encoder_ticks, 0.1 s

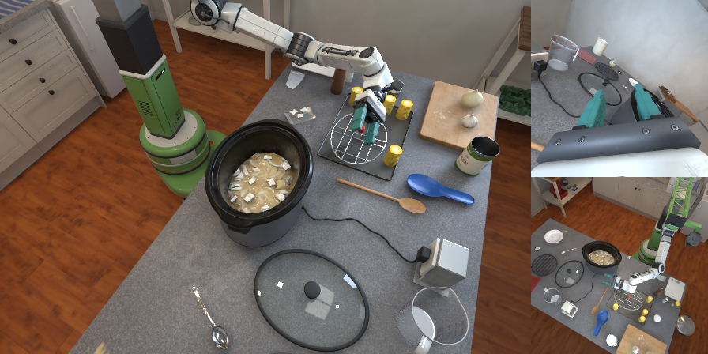R joints -7 68 48 66 65 57 11, 966 -384 267, -2 -100 -9, -70 -5 71, 52. Torso joints 460. Base. Camera 916 -1010 886, -21 53 -82, 94 33 -3
1966,2816,2599,2799,2788,2697,2176,52,460,0,0,2048

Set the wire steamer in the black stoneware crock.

2004,2755,2573,2786,2828,2531,2242,52,460,0,0,2048
